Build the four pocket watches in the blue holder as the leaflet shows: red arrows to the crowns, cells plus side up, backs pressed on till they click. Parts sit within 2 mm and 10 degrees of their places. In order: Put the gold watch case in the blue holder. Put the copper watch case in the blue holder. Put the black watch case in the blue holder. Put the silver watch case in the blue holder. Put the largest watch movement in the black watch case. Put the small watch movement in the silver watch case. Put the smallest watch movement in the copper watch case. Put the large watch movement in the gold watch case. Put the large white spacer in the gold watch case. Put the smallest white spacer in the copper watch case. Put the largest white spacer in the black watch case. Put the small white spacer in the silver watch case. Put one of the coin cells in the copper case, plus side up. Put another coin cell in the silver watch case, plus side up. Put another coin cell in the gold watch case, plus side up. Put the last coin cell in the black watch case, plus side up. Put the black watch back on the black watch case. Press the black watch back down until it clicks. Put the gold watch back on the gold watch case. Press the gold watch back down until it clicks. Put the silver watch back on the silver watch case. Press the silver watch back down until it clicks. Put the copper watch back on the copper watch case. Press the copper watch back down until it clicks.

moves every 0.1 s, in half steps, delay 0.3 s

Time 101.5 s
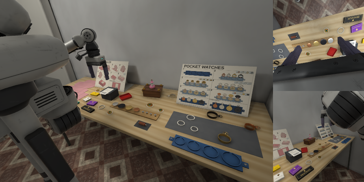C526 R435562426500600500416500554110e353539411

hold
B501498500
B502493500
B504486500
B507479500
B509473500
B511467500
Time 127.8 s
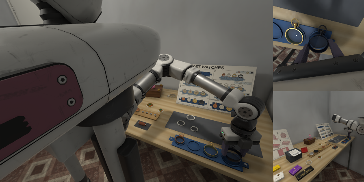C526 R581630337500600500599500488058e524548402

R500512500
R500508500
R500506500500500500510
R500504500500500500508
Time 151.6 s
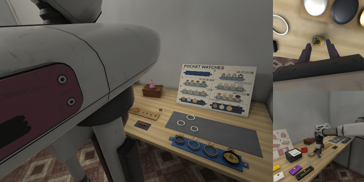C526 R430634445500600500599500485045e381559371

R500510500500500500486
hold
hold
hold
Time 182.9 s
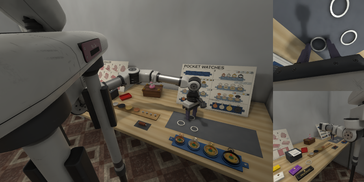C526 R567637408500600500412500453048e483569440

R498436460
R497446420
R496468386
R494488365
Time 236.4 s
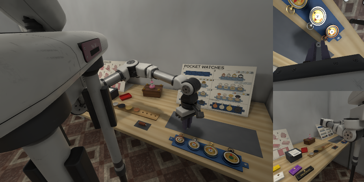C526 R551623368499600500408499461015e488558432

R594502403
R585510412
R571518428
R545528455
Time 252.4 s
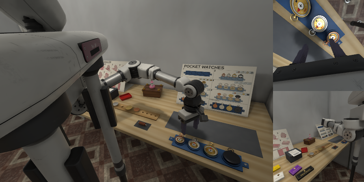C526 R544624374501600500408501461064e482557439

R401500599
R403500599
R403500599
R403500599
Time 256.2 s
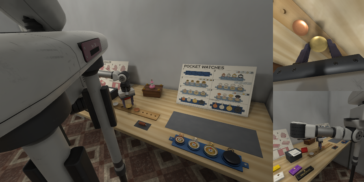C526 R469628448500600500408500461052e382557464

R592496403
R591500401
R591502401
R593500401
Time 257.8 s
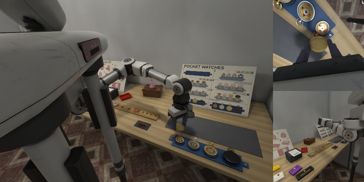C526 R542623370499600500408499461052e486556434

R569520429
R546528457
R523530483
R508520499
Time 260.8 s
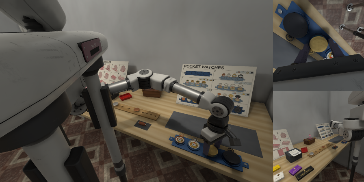C526 R565633347500600500408500461059e501565408

R500500500
hold
hold
hold
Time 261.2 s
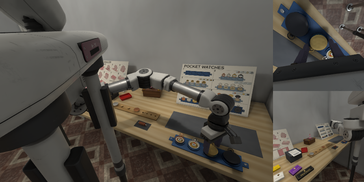C526 R565631347500600500408500461049e500564409

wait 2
R500504500
R498510501
R498514501
R500518500
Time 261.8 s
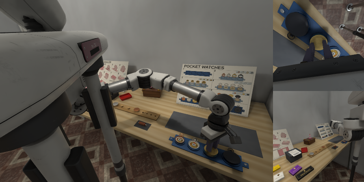C526 R565631347500600500408500461024e500564409

R500524500
R500532500
R498540501
R500544500
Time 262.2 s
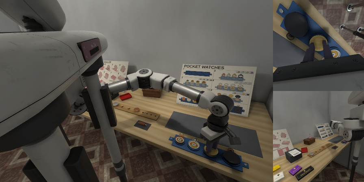C526 R565632347500600500408500461024e500565409

R500546500
hold
hold
R500510500
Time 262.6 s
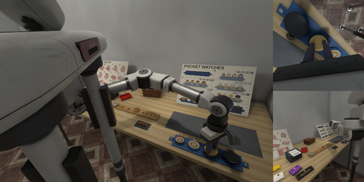C526 R565633347500600500408500461024e500565409

R497476503
R481454518
R460444536499500498535
R436466563
R417486580
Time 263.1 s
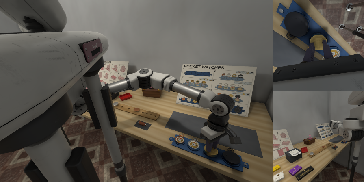C526 R564628348500600500408500461024e500562411

R404496592
R399498596
R399500596
R399500596
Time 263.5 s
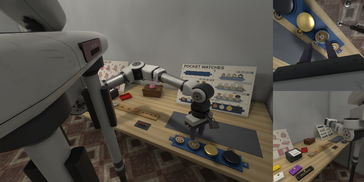C526 R548623363501600500408501461052e489556431

R399500596e397496590
R400500598
R401500595
R401500595
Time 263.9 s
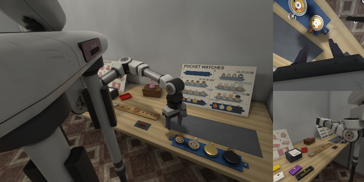C526 R527623383501600500408501461059e469554451

R399500596
R400500598
R400500598
R402500597
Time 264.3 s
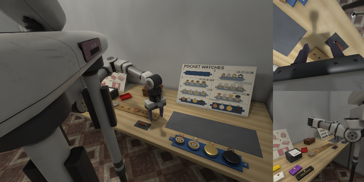C526 R506623403501600500408501461059e442553465

R401500595
R401500595
R401502595
R401502595e347518462
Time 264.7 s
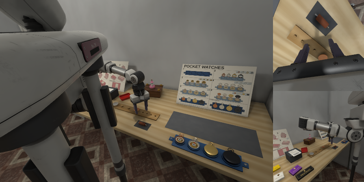C526 R486623423501600500408501461059e409553470

R401500595
R404500596
R404500596
R405502594
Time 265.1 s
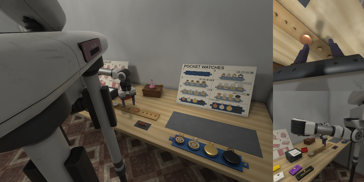C526 R465624443500600500408500461059e377557462

R412510584
R426520571
R453528546
R479530523
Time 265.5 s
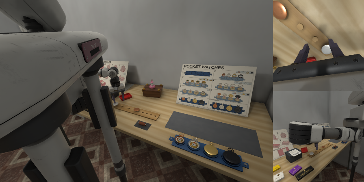C526 R445624462500600500408500461059e356559449

R494520507
hold
R502502499
hold
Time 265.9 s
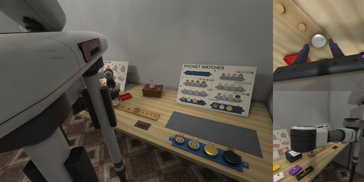C526 R438630468500600500408500461059e352562446

hold
R500500500
hold
hold
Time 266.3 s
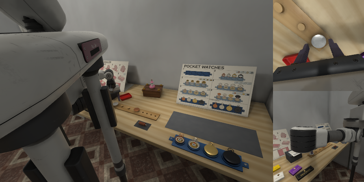C526 R438630468500600500408500461059e352562446

R498508501
R498514501
R498518501
R500520500
R500516500
R500510500500500500485
R500504500
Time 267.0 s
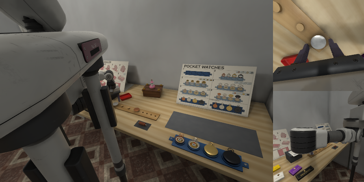C526 R438633468500600500408500461059e352564446

R500502500
hold
hold
hold
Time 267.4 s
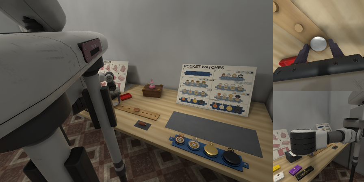C526 R438635468500600500408500461050e352565446

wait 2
R500486500
R501470497
R512452487
R530446472
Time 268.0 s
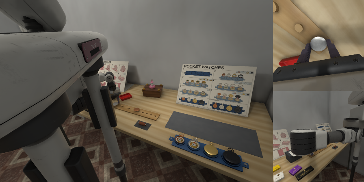C526 R438634468500600500408500461047e352564446

R556458445
R577476422
R591490408
R596496404
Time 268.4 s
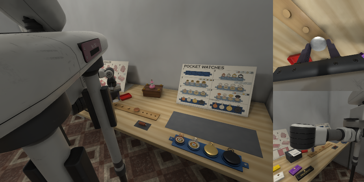C526 R444624462500600500408500461047e356559449

R596500402
R596500402
R596500404
R594500405
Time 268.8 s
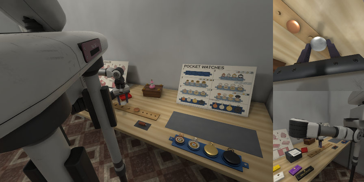C526 R464623442500600501408500461047e377555462

R594500405
R596500404
R596500404
R596500404
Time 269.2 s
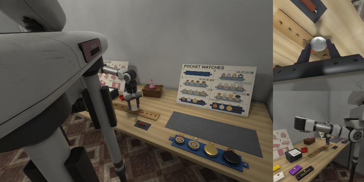C526 R484623422500600500408500461047e408552469

R596500404
R596500404
R596500404
R596500404
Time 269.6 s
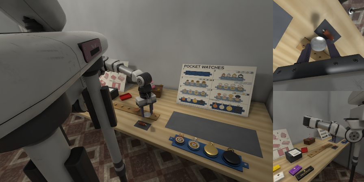C526 R504623402500600500408500461047e441551465

R596500404
R596500404
R597500406
R596504408
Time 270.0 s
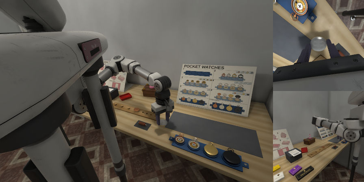C526 R524623382500600500408500461047e468552451

R588510416
R574520429
R546528457
R523530481
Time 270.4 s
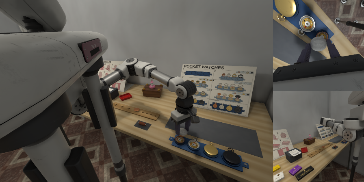C526 R544624362499600500408499461047e488555432

R507520497
R503510501
hold
hold
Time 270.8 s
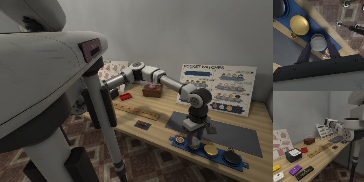C526 R550629356500600500408500461047e493559425

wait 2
R500504500
R500508500
R500512500
R500512500
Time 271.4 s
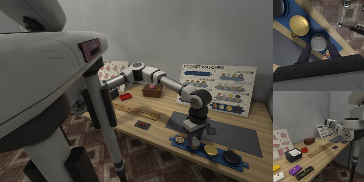C526 R550629356500600500408500461047e493559425

R500510500
R500510500
hold
R500504500500500500510
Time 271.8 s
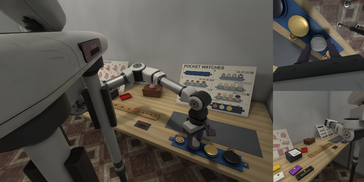C526 R550631356500600500408500461047e493560425

R500502500500500500507
hold
hold
hold
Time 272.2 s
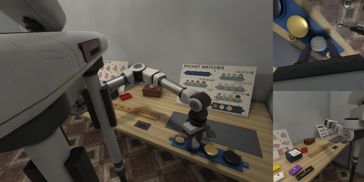C526 R550633356500600500408500461047e493561425

hold
hold
R500492500
R500486500500500500467
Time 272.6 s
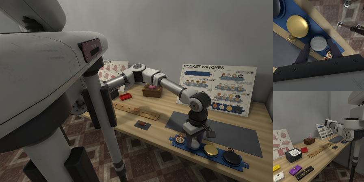C526 R550633356500600500408500461054e493561425

R500488500
hold
hold
hold
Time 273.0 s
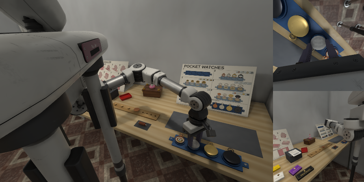C526 R550631356500600500408500461027e493560425

R500504500
R500510500
R500514500
R500516500
R500518500
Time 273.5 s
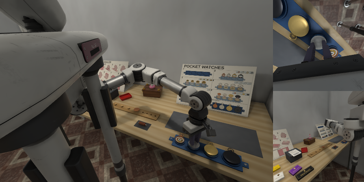C526 R550631356500600500408500461021e493560425

R498524501
R498530501
R500534500
R500536500
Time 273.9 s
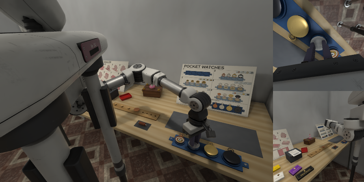C526 R550632356501600500408500461021e493561425

hold
hold
R500506500
R497478503
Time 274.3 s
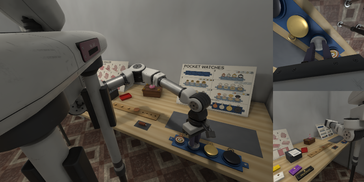C526 R550633356501600500408501461021e493561425

R487458518
R471450537500500500532
R451466561
R435486582
R425496595
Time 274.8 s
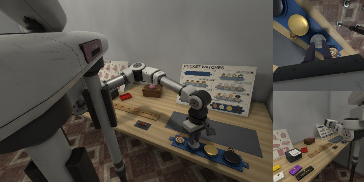C526 R548627359500600500408500461021e490557429

R420498599
R418500599
R419500601e396500580
R419500601
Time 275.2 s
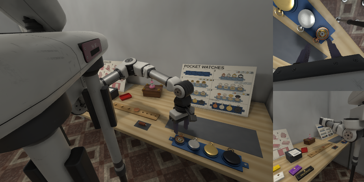C526 R534624376500600500408500461053e475553446

R420500601
R420500601
R420500601
R418500599
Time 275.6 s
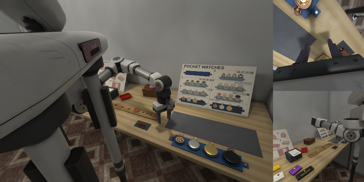C526 R517624397500600500408500461053e452553462

R420500599
R420502601
R422504598
R430510586
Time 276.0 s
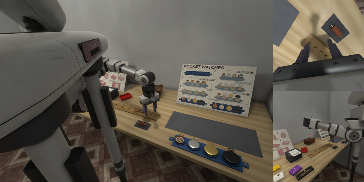C526 R500624417500600500408500461053e424553469

R443518571
R466524545
R482526522
R496518506
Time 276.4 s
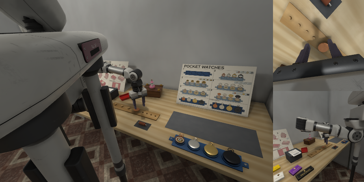C526 R485625437500600500408500461053e400555469

R501508502500500500500
hold
R500500500
hold
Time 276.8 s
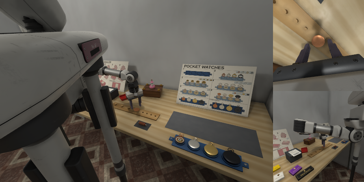C526 R482630441500600500408500461053e397557469

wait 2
R500508500
R500516500
R500520500
R500520500
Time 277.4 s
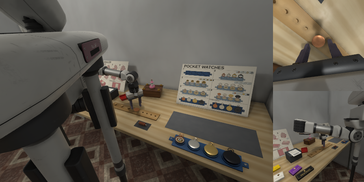C526 R482630441500600500408500461053e397557469

R500516500
R500510500500500500486
hold
R500502500
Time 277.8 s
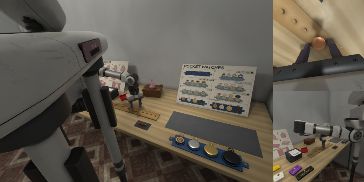C526 R482634441500600500408500461053e398559469

hold
hold
hold
R500488500
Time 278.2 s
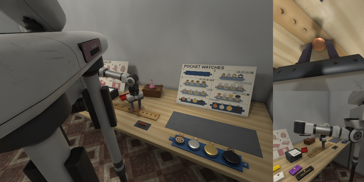C526 R482635441500600500408500461043e398559469

R502474499
R508458488
R519450471
R541458444
R560474420
R570490403
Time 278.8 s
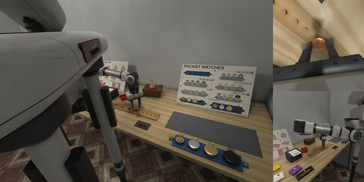C526 R483628439500600500408500461043e400555469

R573498398
R573500398
R574500397
R574500395
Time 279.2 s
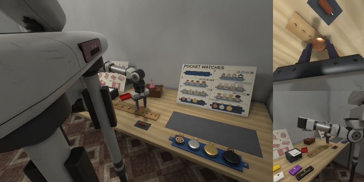C526 R495624422500600500408500461043e423552469

R574500395
R574500397
R574500397
R574502397
